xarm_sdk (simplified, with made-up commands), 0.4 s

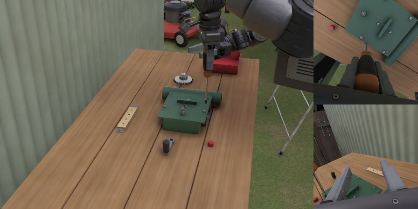R 500 -125 192, 40 92 0, 92 -40 0, 54. L 388 10 221, -3 -2 -100, 61 -79 0, 29. Base. Camera -102 1060 721, 48 -73 -49, -84 -54 -1
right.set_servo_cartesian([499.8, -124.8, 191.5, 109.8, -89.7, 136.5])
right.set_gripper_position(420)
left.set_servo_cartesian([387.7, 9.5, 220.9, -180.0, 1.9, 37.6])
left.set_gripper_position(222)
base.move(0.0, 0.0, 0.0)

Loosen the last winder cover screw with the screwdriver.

right.set_servo_cartesian([499.6, -124.6, 191.4, 110.5, -89.7, 135.8])
left.set_servo_cartesian([392.9, -7.3, 221.9, -180.0, 1.5, -11.8])
left.set_gripper_position(3)
